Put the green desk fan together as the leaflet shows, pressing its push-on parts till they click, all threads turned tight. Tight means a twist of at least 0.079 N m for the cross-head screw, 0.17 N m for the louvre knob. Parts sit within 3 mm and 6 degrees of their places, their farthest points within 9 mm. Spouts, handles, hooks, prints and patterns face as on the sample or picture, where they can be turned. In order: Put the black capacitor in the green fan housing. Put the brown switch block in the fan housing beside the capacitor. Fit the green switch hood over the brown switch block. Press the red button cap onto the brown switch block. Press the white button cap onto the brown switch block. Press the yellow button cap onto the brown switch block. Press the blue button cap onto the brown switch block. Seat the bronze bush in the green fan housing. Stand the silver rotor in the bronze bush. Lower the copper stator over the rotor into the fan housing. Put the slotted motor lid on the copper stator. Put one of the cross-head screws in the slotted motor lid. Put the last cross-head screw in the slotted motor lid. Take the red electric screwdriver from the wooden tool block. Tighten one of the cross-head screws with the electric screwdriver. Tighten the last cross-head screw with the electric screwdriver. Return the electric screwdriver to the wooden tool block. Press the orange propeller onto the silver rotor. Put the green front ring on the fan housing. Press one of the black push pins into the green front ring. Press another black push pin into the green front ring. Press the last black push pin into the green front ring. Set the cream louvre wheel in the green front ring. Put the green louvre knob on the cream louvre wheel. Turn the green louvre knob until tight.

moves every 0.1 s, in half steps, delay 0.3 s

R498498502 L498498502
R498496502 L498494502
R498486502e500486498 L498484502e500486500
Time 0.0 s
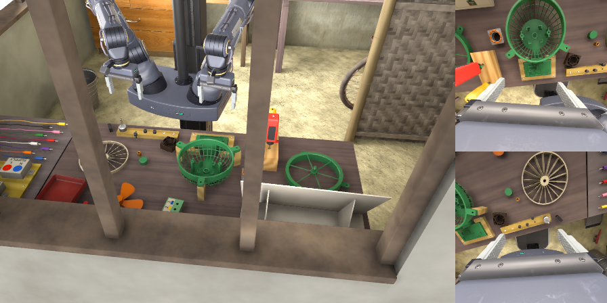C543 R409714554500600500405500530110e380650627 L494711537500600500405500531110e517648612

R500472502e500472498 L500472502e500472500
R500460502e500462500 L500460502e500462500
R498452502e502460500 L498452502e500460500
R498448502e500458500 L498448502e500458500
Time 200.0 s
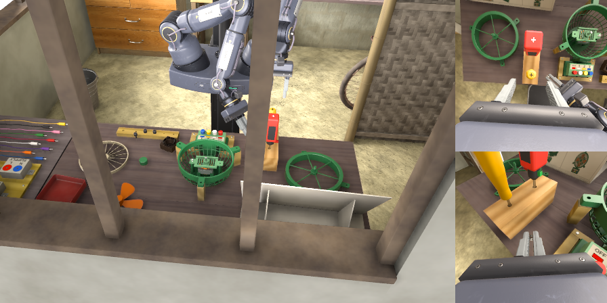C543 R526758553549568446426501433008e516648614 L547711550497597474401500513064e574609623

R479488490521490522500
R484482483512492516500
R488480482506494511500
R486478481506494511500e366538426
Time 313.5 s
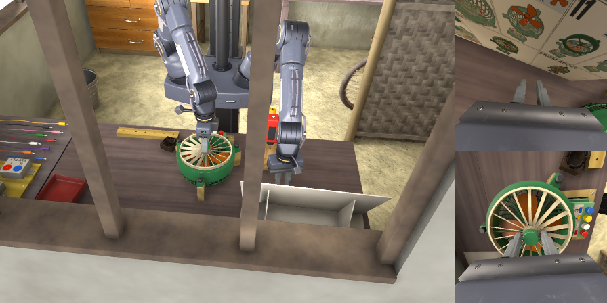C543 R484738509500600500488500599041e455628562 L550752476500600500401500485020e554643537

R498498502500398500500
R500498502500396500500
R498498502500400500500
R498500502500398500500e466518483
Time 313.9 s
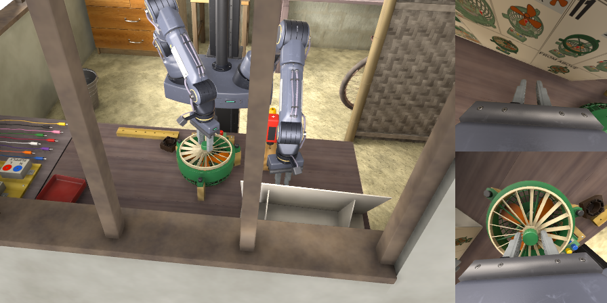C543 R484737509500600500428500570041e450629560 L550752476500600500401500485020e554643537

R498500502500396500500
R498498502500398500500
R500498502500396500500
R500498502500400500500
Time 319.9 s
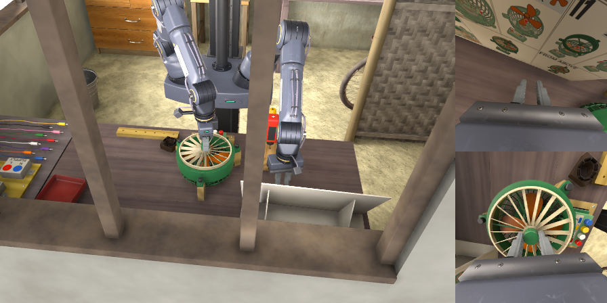C543 R484738509500600500495500600031e455628562 L550752476500600500401500485020e554643537

R498500502500524500500
R498500502500508500500
hold
hold
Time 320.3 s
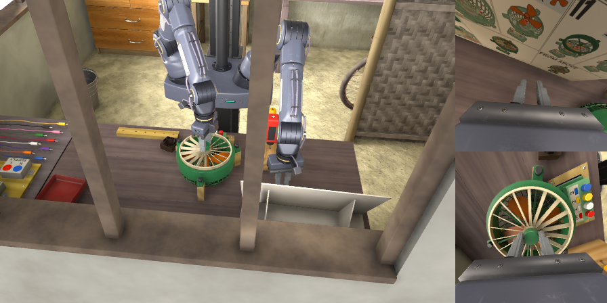C543 R484738509500600500545500590031e461627564 L550752476500600500401500485020e554643537

hold
hold
hold
R498498502500494500500
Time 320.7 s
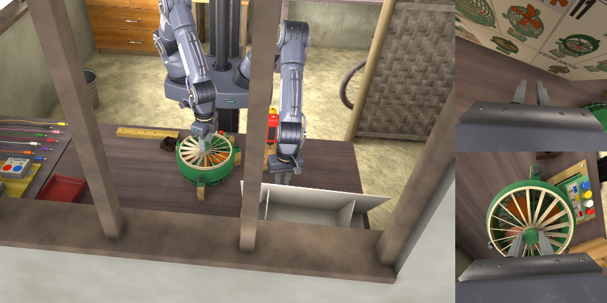C543 R484738509500600500545500589031e461627564 L550752476500600500401500485020e554643537

R498498502500470500500
R500498502500442500500
R498498502500418500500
R498498502500402500500
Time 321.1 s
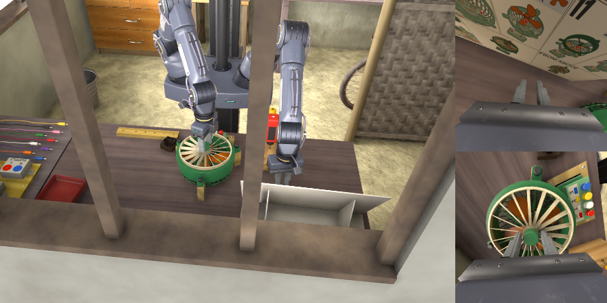C543 R484738509500600500541500591041e461627563 L550752476500600500401500485020e554643537

R498498500500398500500
R498498500500396498500
R498498502500398498500e457512482
R499500504500398500500
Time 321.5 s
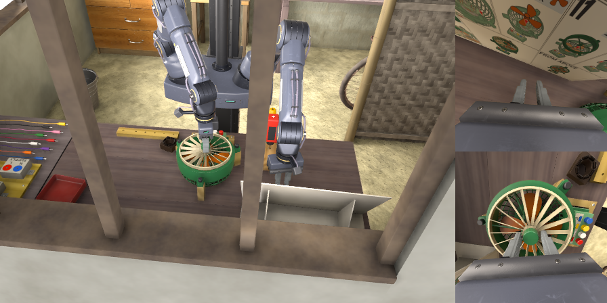C543 R484738509499600500479499598041e455628562 L550752476500600500401500485020e554643537

R498500502500398500500
R500500502500396500500
R498498502500398500500
R498498502500396500500
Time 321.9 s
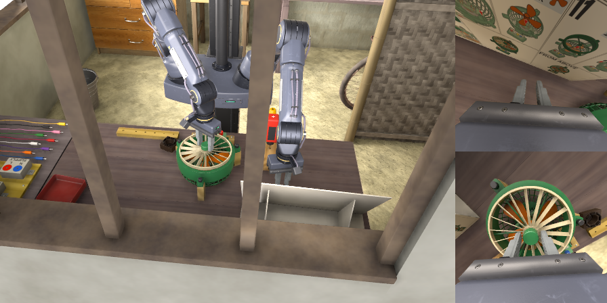C543 R484738509500600500416500555041e447630559 L550752476500600500401500485020e554643537

R498498502500398500500
R498500502500398500500
R500500502500396500500e468524484
R500500502500396500500
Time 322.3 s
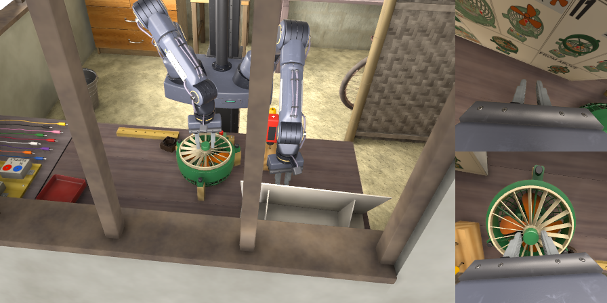C543 R484738509500600500402500481041e441633556 L550752476500600500401500485020e554643537

R498498502500398500500
R498498502500398500500
R498498502500398500500
R500500502500396500500
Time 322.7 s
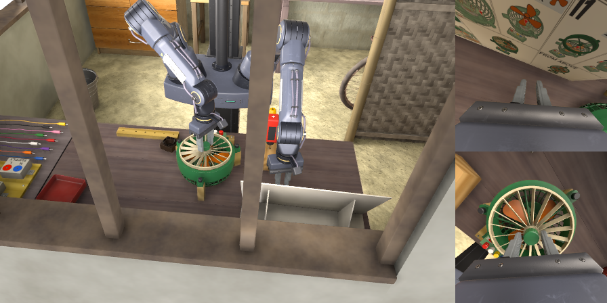C543 R484738509500600500443500418041e434637553 L550752476500600500401500485020e554643537

R500500502500396500500
R498498502500396500500e475528487
R498498502500398500500
R498500502500398500500
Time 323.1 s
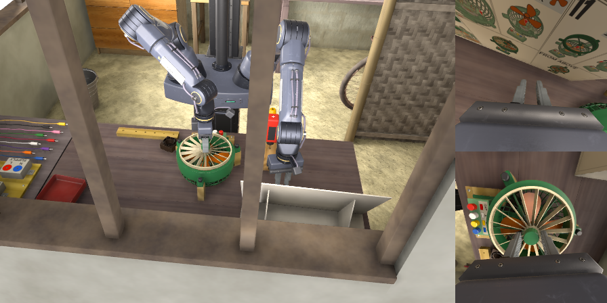C543 R484738509500600500517500401041e430641551 L550752476500600500401500485020e554643537

R500500502500396500500
R500498502500402500500
R500498502500422500500
R498498502500448500500
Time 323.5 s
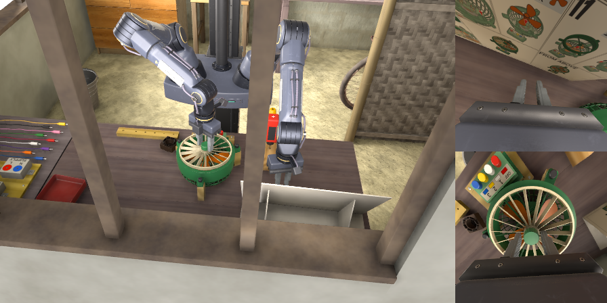C543 R484738509500600500581500441041e425646549 L550752476500600500401500485020e554643537

R498500502500474500500
hold
hold
R500498502500500500484
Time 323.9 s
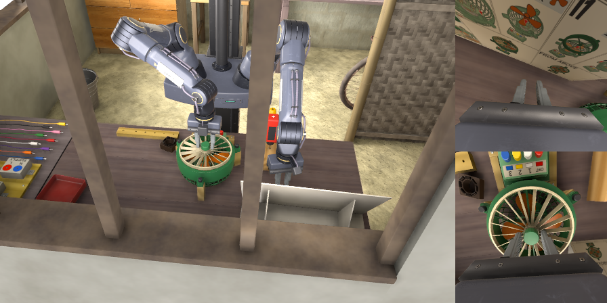C543 R484738509500600500599500488041e423649548 L550752476500600500401500485020e554643537

hold
hold
hold
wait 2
R498498502500500500492
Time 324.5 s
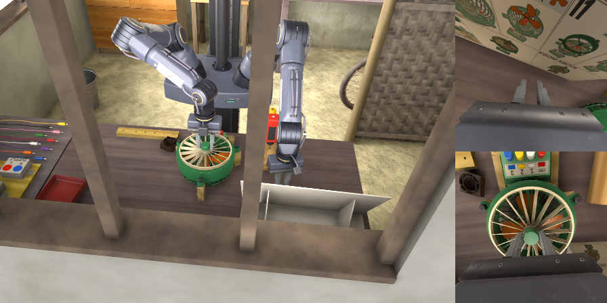C543 R484738509500600500599500489032e423649548 L550752476500600500401500485020e554643537

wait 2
R498500502500530500500e500502500
R498500502500564500500
R498500502500586500500
R498500502500596500500
R498500502500602500500
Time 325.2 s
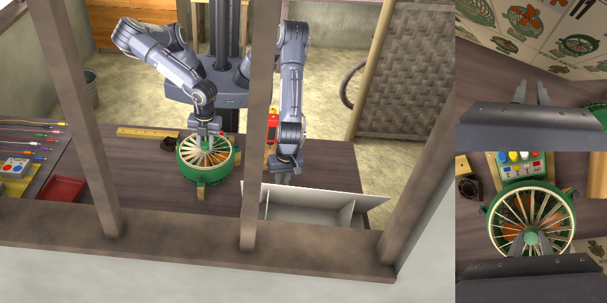C543 R484738509500600500597500474031e423649548 L550752476500600500401500485020e554643537

R500500502498602500500e515484505
R500500502498602500500
R500500502500604500500
R500500502500604500500
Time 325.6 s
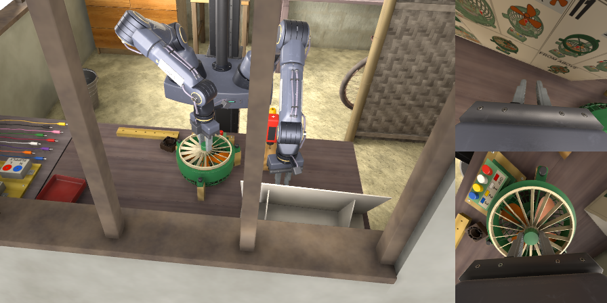C543 R484738509500600500555500417031e426644550 L550752476500600500401500485020e554643537

R498500502498602500500
R498500502500602500500
R498500502500604500500
R498500502498602500500
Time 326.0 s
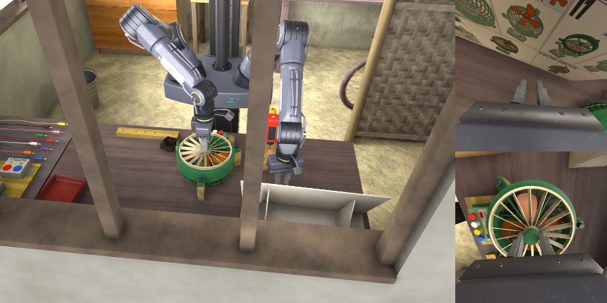C543 R484738509500600500482500402031e430640551 L550752476500600500401500485020e554643537

R498500502500602500500e522488508
R498500502500602500500
R498500502500602500500
R500500502500602500500
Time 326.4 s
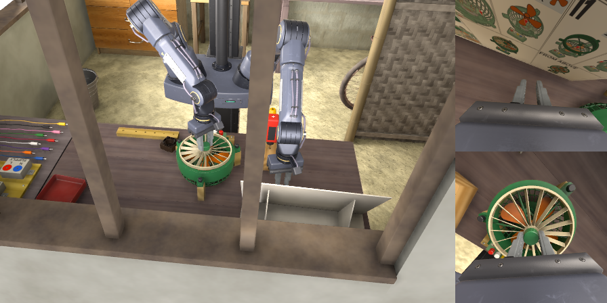C543 R484738509500600500418500443031e436636554 L550752476500600500401500485020e554643537

R500500502500602500500
R500500502500604500500
R498500502500604500500e528492508
R498500502500604500500
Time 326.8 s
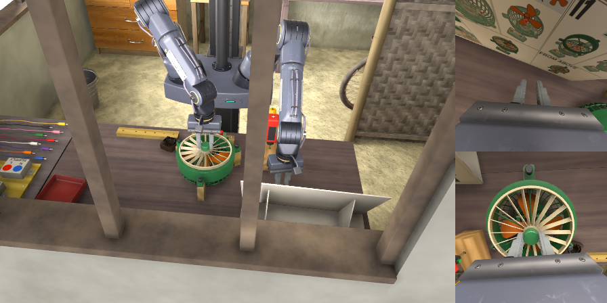C543 R484738509500600500401500516031e442632556 L550752476500600500401500485020e554643537

R498500502500602500500
R498500502500604500500
R498500502500602500500
R498500502500602500500
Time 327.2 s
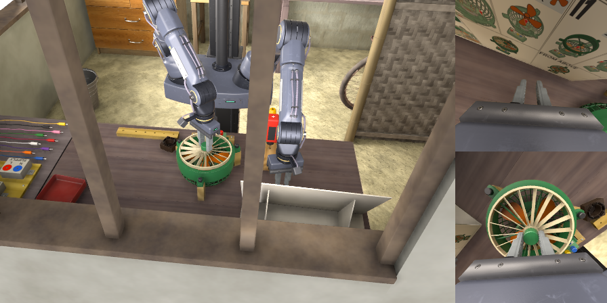C543 R484738509500600500441500581031e448630559 L550752476500600500401500485020e554643537

R498500502500600500500
R498500502500578500500e523500503
R498500502500552500510
R498500502500526500500
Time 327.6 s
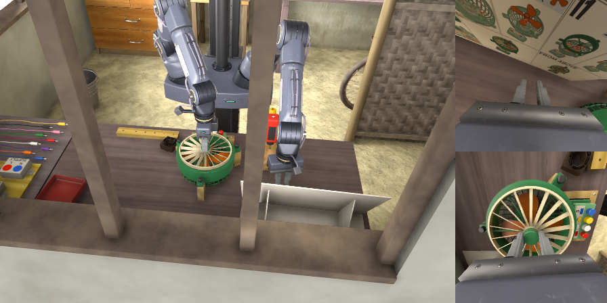C543 R484738509500600500513500599031e457628562 L550752476500600500401500485020e554643538

hold
hold
R500498500500494500500
R500498502500470500500
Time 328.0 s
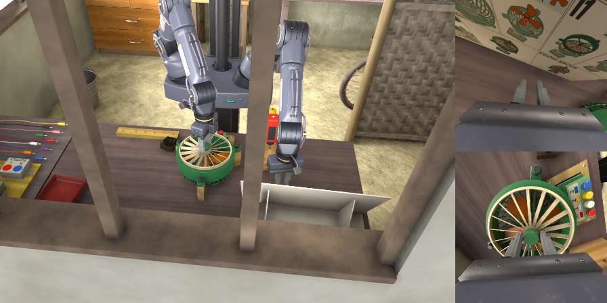C543 R484739509500600500545500589041e460627563 L550752476500600500401500485020e554643537

R498498502500440500500
R498498502500416500500
R498498502500404500500
R498498502500396500500
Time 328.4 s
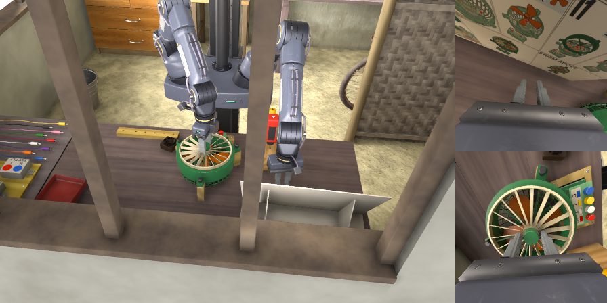C543 R484739509500600500530500595041e460627563 L550752476500600500401500485020e554643537

R498498502500396500500
R498498502500396500500
R498500502500396500500e459516482
R498500502500396500500
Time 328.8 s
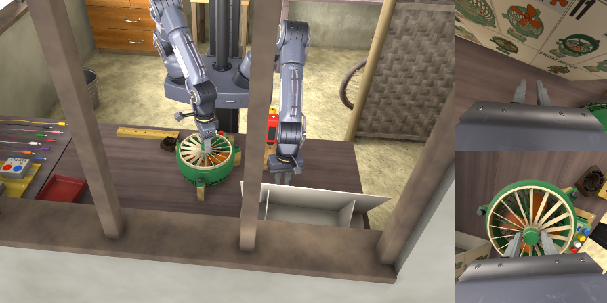C543 R484738509500600500459500591041e453628561 L550752476500600500401500485020e554643537

R498498500500398500500
R500498502500396500500
R500498502500396500500
R498500502500396500500
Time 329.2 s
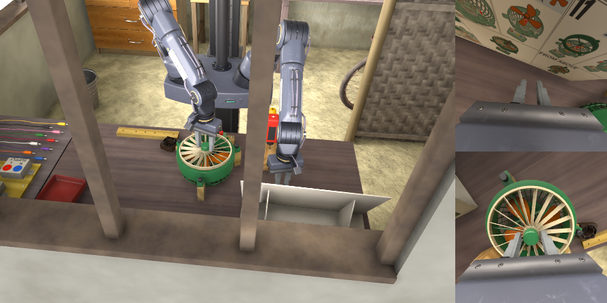C543 R484738509500600500407500537041e445631557 L550752476500600500401500485020e554643537

R498500502500396500500
R498500502500396500500
R498498502500396500500e470526484
R498498502500394500500
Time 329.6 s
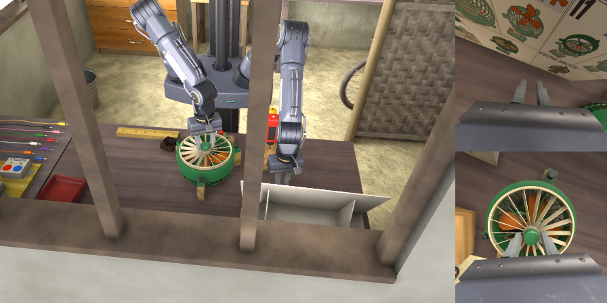C543 R484738509500600500408500461041e439634555 L550752476500600500401500485020e554643537

R500500502500396500500
R500500502500396500500
R498500502500396500500
R498498502500396500500
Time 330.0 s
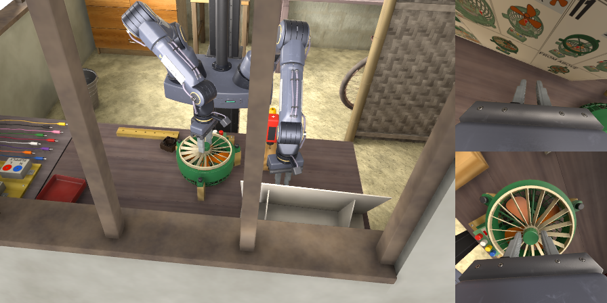C543 R484738509500600500462500407041e432638552 L550752476500600500401500485020e554643537

R498498502500394500500
R500500502500396500500e479528488
R498500502500398500500
R498498502500396500500
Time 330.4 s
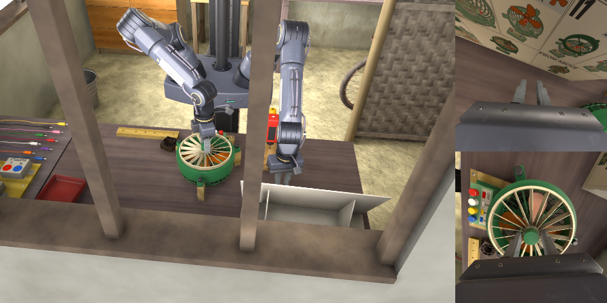C543 R484738509500600500548500412041e427644550 L550752476500600500401500485020e554643537

R500498502500398500500
R500498502500398500500e484526491
R498500502500402498500
R498500502500422498500
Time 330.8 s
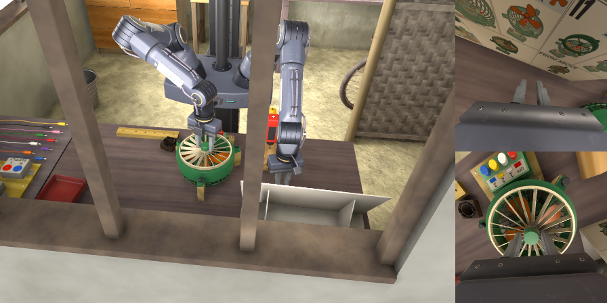C543 R484738509500600500593500462041e424648548 L550752476500600500401500485020e554643537

R500498502500446500500
R501498504498474500500
hold
R498500502500500500500
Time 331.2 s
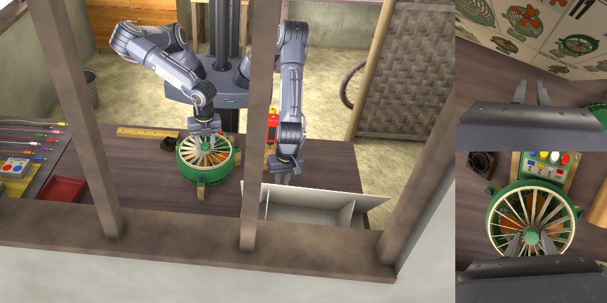C543 R484738509500600500597500525041e421652547 L550752476500600500401500485020e554643537

R498500500500500500484
hold
hold
hold
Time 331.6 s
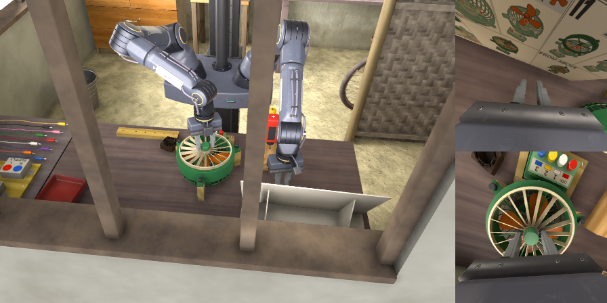C543 R484739509500600500595500532041e420653547 L550752476500600500401500485020e554643538

hold
hold
R500498502500500500492
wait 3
R498498502500530500500
R498498502500562500500e506494501
R500498502500586500500
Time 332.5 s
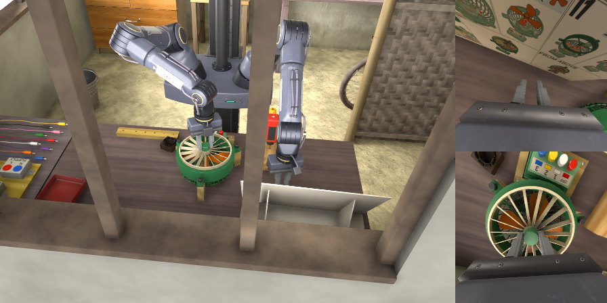C543 R484739509500600500595500532031e421653547 L550752476500600500401500485020e554643537

R500498502500596500500
R498498502500600500500
R498498502500602500500
R498498502500604500500e515484505
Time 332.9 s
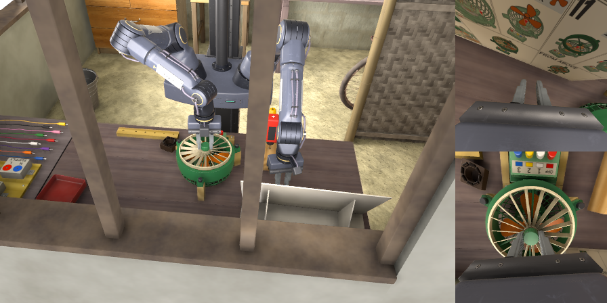C543 R484739509500600500600500493031e422651547 L550752476500600500401500485020e554643537

R500498502500600500500
R498498502500602500500
R500498502500602500500
R498498502500600500500
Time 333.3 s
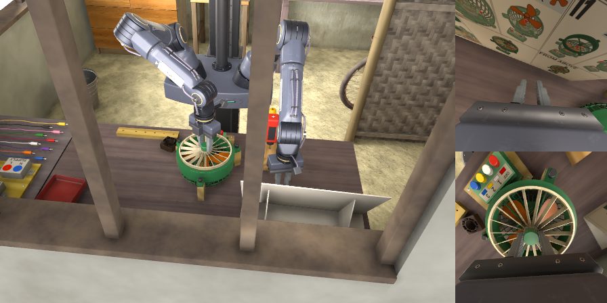C543 R484739509500600500567500426031e425646549 L550752476500600500401500485020e554643537

R500498502500602500500
R498498502500602500500e520486506
R498498502500602500500
R498498502500602500500
